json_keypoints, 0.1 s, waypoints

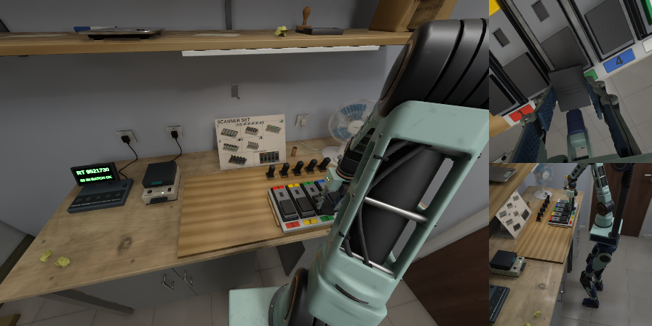R 371 -230 129, 0 0 -100, -13 -99 -1, 49. Base. Camera 4 131 703, 74 -4 -67, -5 -100 0
{"arm": {"points": [370.6, -230.8, 249.4, 375.1, -196.0, 129.5, 366.4, -264.4, 129.2]}, "base": [0.0, 0.0, 0.000]}

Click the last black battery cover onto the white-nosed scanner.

{"arm": {"points": [362.4, -298.0, 250.6, 367.1, -269.4, 130.5, 358.2, -326.9, 130.6]}, "base": [0.1, 0.3, 0.000]}
